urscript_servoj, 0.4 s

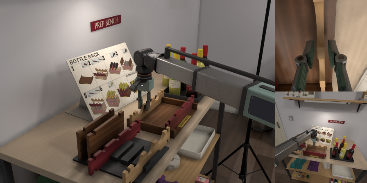R joints 21 93 174 174 0 -93 69, 802 -295 61, 0 0 -100, 100 0 0, 25. Torso joints 612. Camera 244 817 642, 43 -82 -38, -88 -47 0
servoj([0.3729, 1.6169, 0.174, 0.174, -0.0036, -1.6168, 1.1997])
rq_move(189)
set_torso([0.612])

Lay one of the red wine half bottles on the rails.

servoj([0.3910, 1.7103, 0.176, 0.176, -0.0748, -1.6907, 1.2392])
